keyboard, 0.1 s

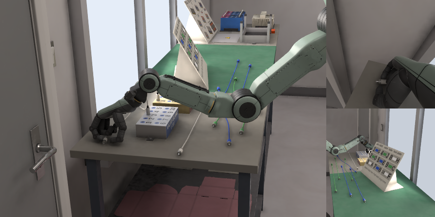R -219 671 1473, -16 93 -34, -91 0 41, 14, tips 22 33 129, 23 80 131, 8 52 89, -14 48 80. Base. Camera 673, -1 35 94, 100 4 0

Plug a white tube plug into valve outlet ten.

> d2 r8 w3
